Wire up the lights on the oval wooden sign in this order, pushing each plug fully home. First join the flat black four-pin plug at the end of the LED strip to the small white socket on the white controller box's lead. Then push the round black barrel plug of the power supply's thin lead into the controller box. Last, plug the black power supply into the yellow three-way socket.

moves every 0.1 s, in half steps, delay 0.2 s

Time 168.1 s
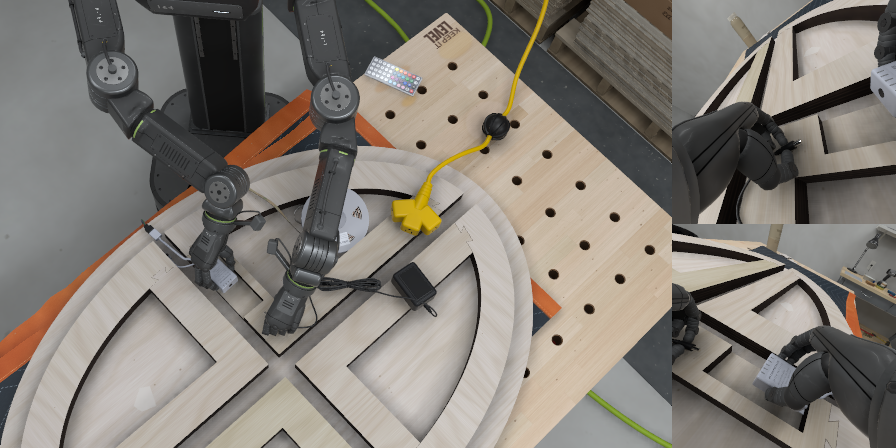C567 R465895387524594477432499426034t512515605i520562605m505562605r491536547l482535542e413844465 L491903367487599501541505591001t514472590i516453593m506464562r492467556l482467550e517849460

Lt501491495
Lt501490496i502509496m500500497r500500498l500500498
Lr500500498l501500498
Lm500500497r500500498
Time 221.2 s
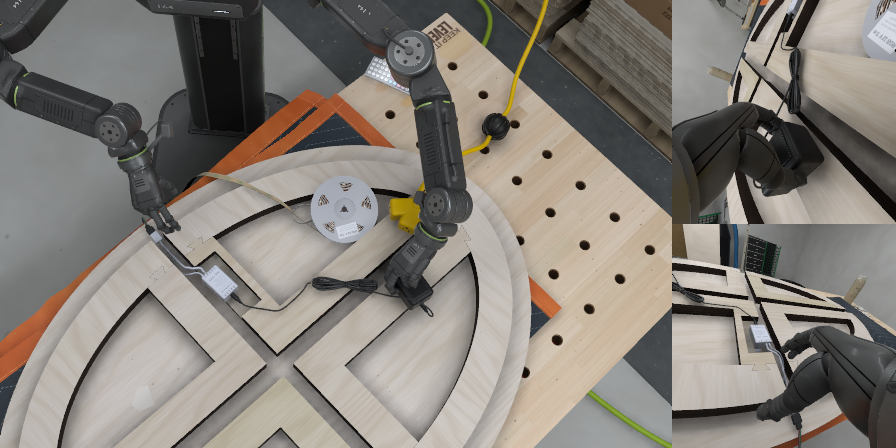C567 R440884418541591495508490401072t512497604i520581606m506581605r492534555l482533550e351846477 L556895387517596476582500558050t512494604i520431605m506431605r492466548l482466544e554838480

hold
hold
hold
L498482504
L498468504r499499499
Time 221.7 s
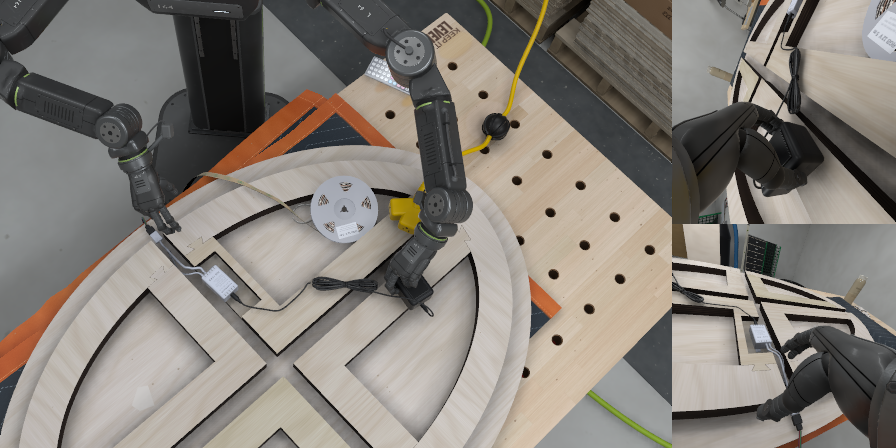C567 R440884417541591495508490401072t512497604i520581606m506581605r492534555l482533550e351846476 L557895387517596476582500558050t513493604i520431605m506431605r492465548l482465543e554838480

L498456504500498500500
L496450504500496500500
L488430505500492500500
L478416507500486500500e509448514
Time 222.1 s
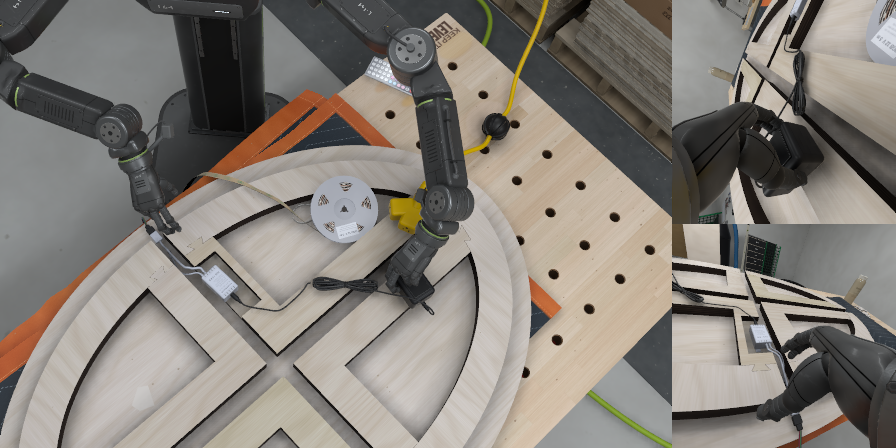C567 R440884417541591495508490401072t512497604i520581606m506581605r492534555l482533550e351846476 L557892387517596476582500558050t513493604i520431605m506431605r491464547l482465543e554836481

L455424512500478500500
L433446517500472500500
L417472518500466500500e513464525
L407486520500460500500e507476514
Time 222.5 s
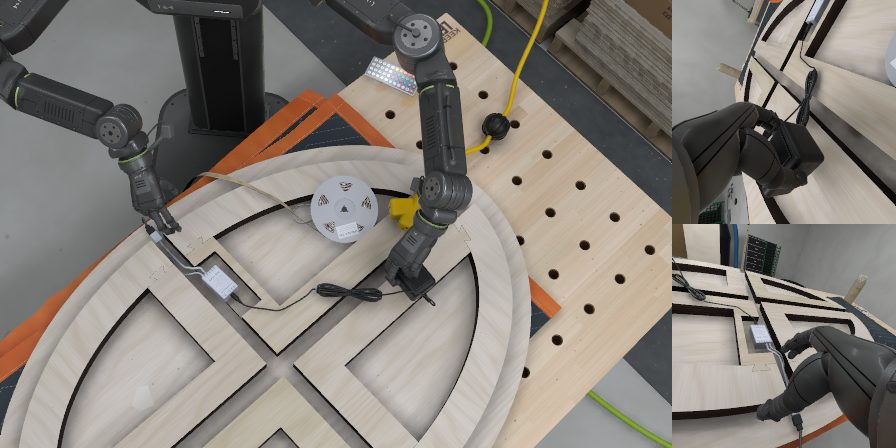C567 R440884417541591495508490401072t512497604i520581606m506581605r492534555l482533550e351846476 L554880388519596478577500564050t513493604i520431605m506431605r491464547l482465543e557829484

L395494521500456502500e502484506
L381496522498454502500e492488494
L371498524498454502500
L367498526498454500500
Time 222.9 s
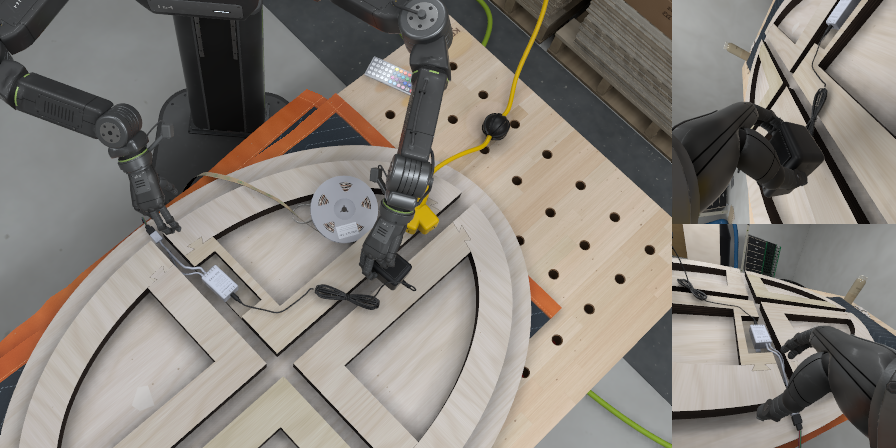C567 R440884417541591495508490401072t512497604i520581606m506581605r492534555l482533550e351846476 L540877391524596483562499579050t513493604i520431605m506431605r491464547l482465543e559823488

L367496526498454500500
L369498526500452500500
L371500526500452502500
L375500524500452502500e411472438
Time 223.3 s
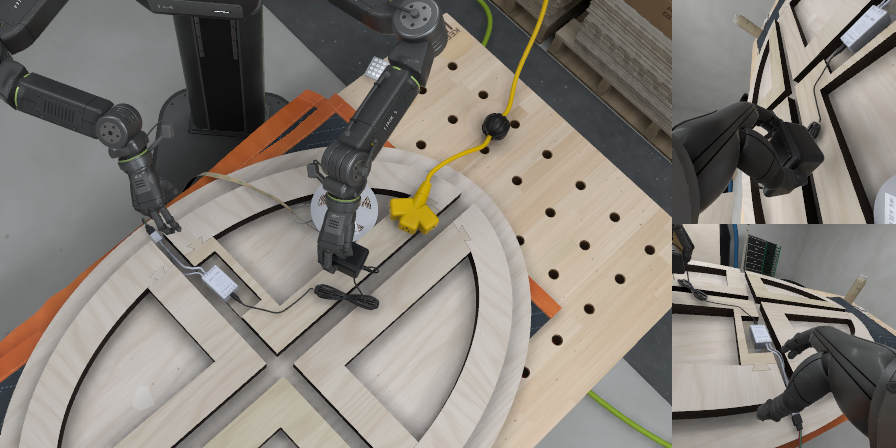C567 R440884417541591495508490401072t512497604i520581606m506581605r492534555l482533550e351846476 L521877394527596488542499591050t513493604i520431605m506431605r491464547l482465543e554819484

L393500521498454500500
L415502518498456500500
L429512515500464500500
L437524513500476500500
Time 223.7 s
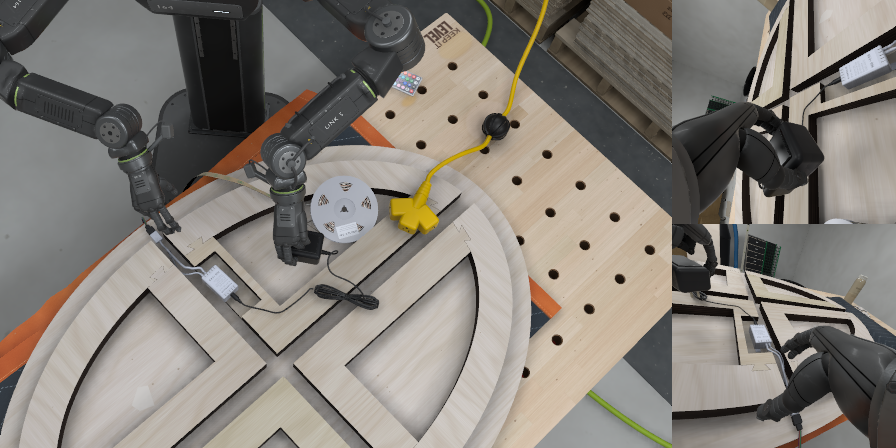C567 R440884417541591495508490401072t512497604i520581606m506581605r492534555l482533550e351846476 L497877398529596497512500599050t513493604i520431605m506431605r491464547l482465543e541814474

L449544512500484500500
L466560508500488500500t501468494i499515498m499516496e457526472
L482570507500488500500e465534474
L492570506500490500500e471534479
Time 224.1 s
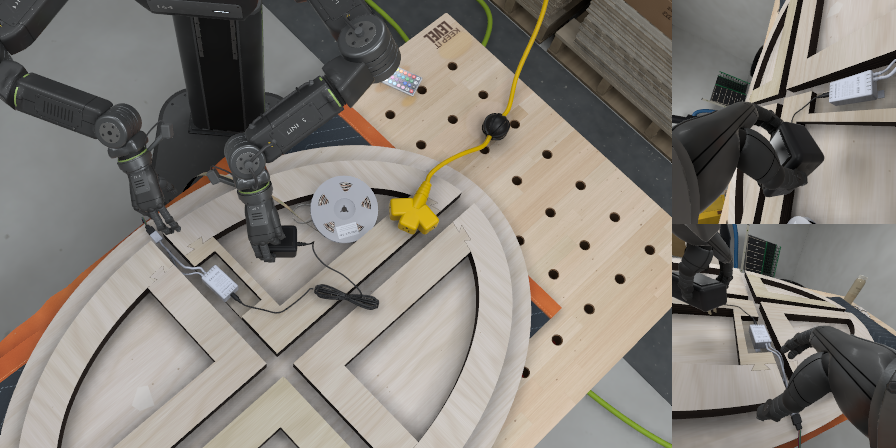C567 R440884417541591495508490401072t512497604i520581606m506581605r492534555l482533550e351846476 L487880400529596501496500600050t513493604i520431605m506431605r491464547l482465543e530815468

L498548504
L500524502498496500500
hold
hold
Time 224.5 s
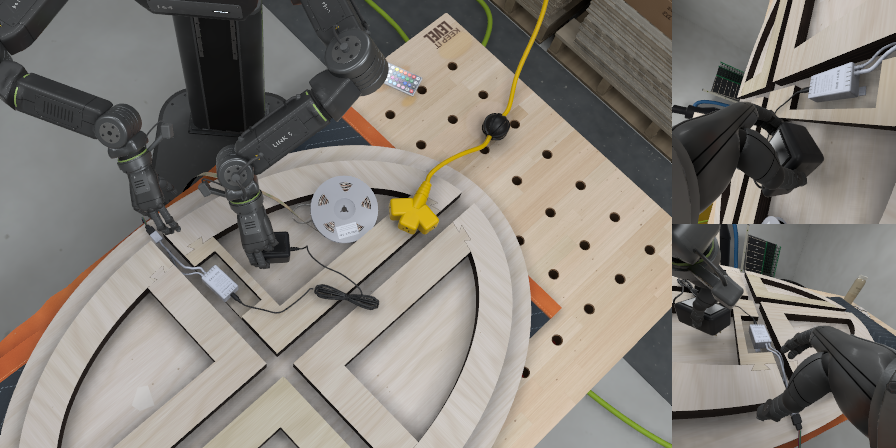C567 R440884417541591495508490401072t512497604i520581606m506581605r492534555l482533550e351846476 L484892401529596504489499599050t512493604i520431605m505431605r491464547l482465543e526820464

hold
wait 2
L502498502
L504498500
hold
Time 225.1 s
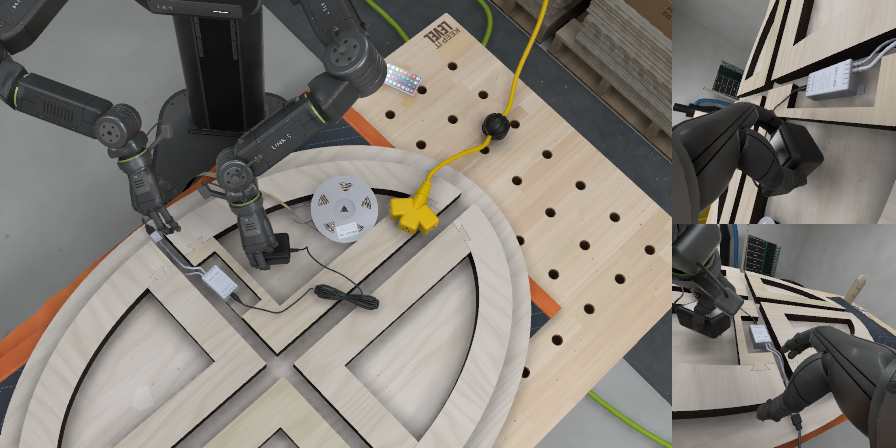C567 R440884417541591495508490401072t512497604i520581606m506581605r492534555l482533550e351846476 L484894401529596503488500599050t512493604i520431605m505431605r491464547l482465543e525820464

L502498502
hold
hold
L500512502
L500526502
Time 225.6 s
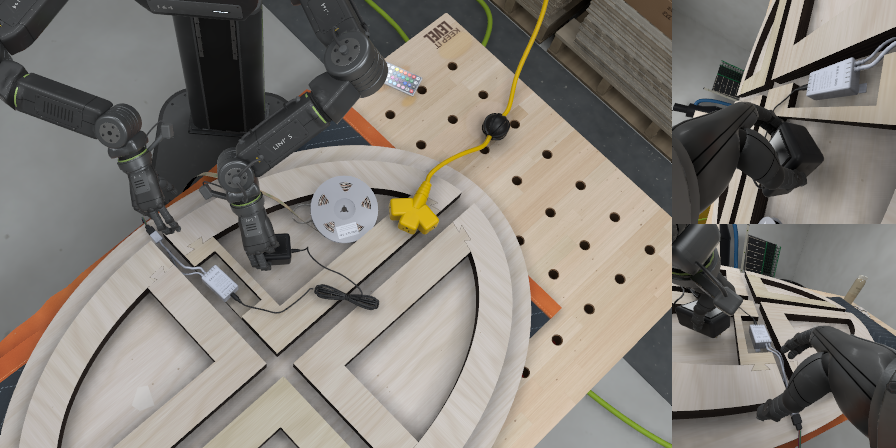C567 R440884417541591495508490401072t512497604i520581606m506581605r492534555l482533550e351846476 L484894401529596503488500599050t512493604i520431605m505431605r491464547l482465543e526820464

L500536502
L500534504
L500526504
L500518502
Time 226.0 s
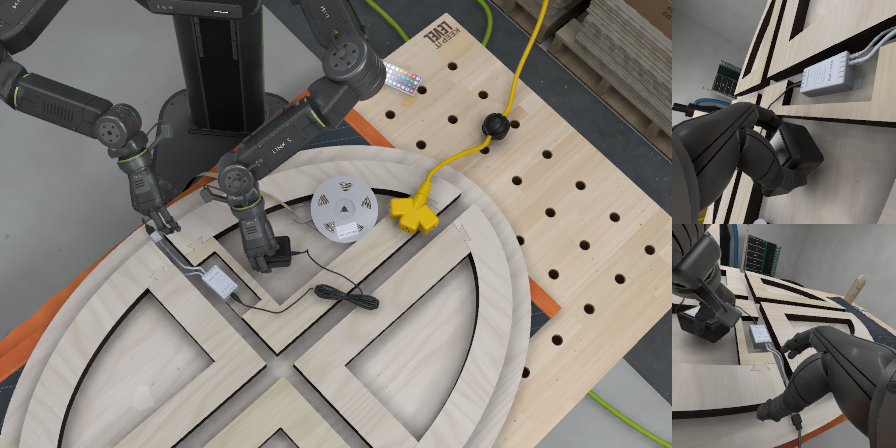C567 R440884417541591495508490401072t512497604i520581606m506581605r492534555l482533550e351846476 L485898401529596504488500599050t512493604i520431605m505431605r491464547l482465543e525822464

L500512502
L500510502t501476497i500512499m499512498
L500506502t500492500i500504500m500504500
Lt500501500i500499500m500499500
